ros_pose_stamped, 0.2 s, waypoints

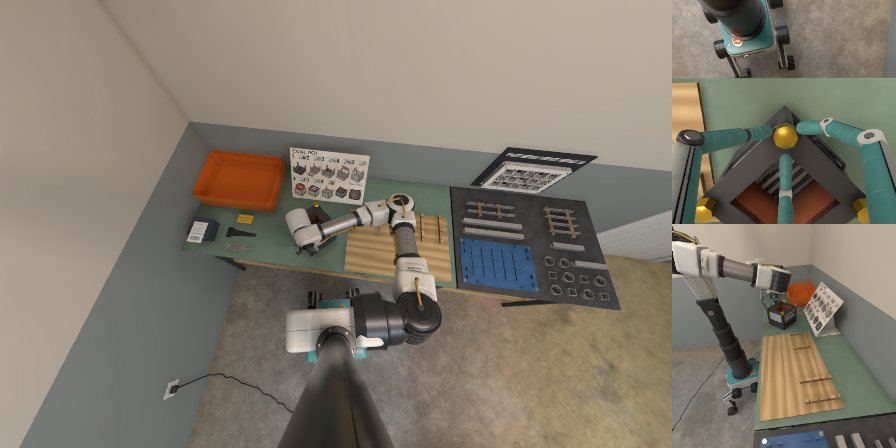R 359 106 964, 0 0 -100, 67 75 0, 35, tips 0 -23 198, 23 10 199, -19 14 199. Base. Camera 35 -8 1983, 39 -2 -92, -7 -100 0
pose: {position: {x: 0.3590, y: 0.1060, z: 0.9636}, orientation: {x: -0.356, y: -0.935, z: -0.001, w: 0.000}}
gripper: {position: 0.0349}
thumb: {thumb_x: 0.0000, thumb_y: -0.0227, thumb_z: 0.1982}
index: {index_x: 0.0230, index_y: 0.0099, index_z: 0.1991}
middle: {middle_x: -0.0195, middle_y: 0.0138, middle_z: 0.1990}
base: {forward: 0.0000, left: 0.0000, turn_left: 0.000}

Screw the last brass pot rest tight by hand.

pose: {position: {x: 0.3727, y: 0.0852, z: 0.9997}, orientation: {x: -0.356, y: -0.935, z: 0.000, w: 0.000}}
gripper: {position: 0.0662}
thumb: {thumb_x: 0.0000, thumb_y: -0.0417, thumb_z: 0.1991}
index: {index_x: 0.0360, index_y: 0.0199, index_z: 0.1991}
middle: {middle_x: -0.0355, middle_y: 0.0208, middle_z: 0.1990}
base: {forward: 0.0001, left: -0.0002, turn_left: 0.000}
